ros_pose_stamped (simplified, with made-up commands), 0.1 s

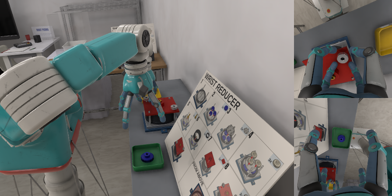R 386 -251 192, 0 1 -100, -77 64 0, 126, tips 0 -73 123, 72 0 123, 0 72 123, -72 0 123. L 429 51 95, -1 0 -100, -41 91 0, 44, tips 0 29 123, 28 0 123, 0 -29 123, -29 0 123. Base. Camera 363 -820 510, 7 90 -43, 99 -11 -8
right_pose: {position: {x: 0.3862, y: -0.2513, z: 0.1917}, orientation: {x: -0.426, y: 0.905, z: 0.002, w: 0.002}}
right_gripper: {position: 0.1261}
right_thumb: {thumb_x: 0.0000, thumb_y: -0.0726, thumb_z: 0.1232}
right_index: {index_x: 0.0724, index_y: 0.0000, index_z: 0.1233}
right_middle: {middle_x: 0.0000, middle_y: 0.0724, middle_z: 0.1233}
right_ring: {ring_x: -0.0724, ring_y: 0.0000, ring_z: 0.1233}
left_pose: {position: {x: 0.4291, y: 0.0506, z: 0.0949}, orientation: {x: 0.212, y: -0.977, z: 0.000, w: 0.004}}
left_gripper: {position: 0.0441}
left_thumb: {thumb_x: 0.0000, thumb_y: 0.0288, thumb_z: 0.1228}
left_index: {index_x: 0.0282, index_y: 0.0000, index_z: 0.1228}
left_middle: {middle_x: 0.0000, middle_y: -0.0287, middle_z: 0.1229}
left_ring: {ring_x: -0.0287, ring_y: 0.0000, ring_z: 0.1229}
base: {forward: 0.0000, left: 0.0000, turn_left: 0.000}

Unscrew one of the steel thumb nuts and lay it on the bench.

right_pose: {position: {x: 0.3863, y: -0.2513, z: 0.1917}, orientation: {x: -0.426, y: 0.904, z: 0.002, w: 0.002}}
left_pose: {position: {x: 0.4291, y: 0.0505, z: 0.0950}, orientation: {x: 0.215, y: -0.977, z: -0.001, w: 0.002}}
left_gripper: {position: 0.0430}
left_thumb: {thumb_x: 0.0000, thumb_y: 0.0274, thumb_z: 0.1227}
left_index: {index_x: 0.0268, index_y: 0.0000, index_z: 0.1228}
left_middle: {middle_x: 0.0000, middle_y: -0.0267, middle_z: 0.1229}
left_ring: {ring_x: -0.0268, ring_y: 0.0000, ring_z: 0.1229}
base: {forward: 0.0002, left: 0.0000, turn_left: 0.000}
